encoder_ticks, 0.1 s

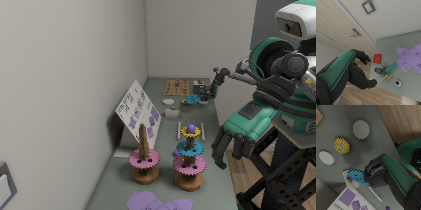R joints -42 16 61 118 -116 72 -44, 233 -569 117, 94 1 -35, -34 -10 -93, 0, tips 15 40 123, 24 55 124, 6 55 124, -10 43 56, -22 42 51. L joints 57 71 -21 114 63 -102 45, 458 379 407, 0 -2 -100, -93 -36 0, 59, tips 15 -10 124, 24 -84 126, 6 -84 126, -10 -40 66, -21 -39 60. Torso joints 325. Base. Camera 676 780 751, -11 -89 -44, -99 14 -3
1572,2234,2742,3392,732,2871,1552,0,15,40,123,24,55,124,6,55,124,-10,43,56,-22,42,51,2695,2856,1810,3342,2760,891,2563,59,15,-10,124,24,-84,126,6,-84,126,-10,-40,66,-21,-39,60,325,0,0,2048

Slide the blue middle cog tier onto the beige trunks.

1588,2252,2679,3464,668,2880,1633,0,15,52,119,23,50,122,5,51,122,-10,42,56,-21,42,51,2695,2856,1810,3342,2761,891,2563,58,15,-10,124,24,-84,126,6,-84,126,-10,-40,66,-21,-39,59,325,0,0,2048
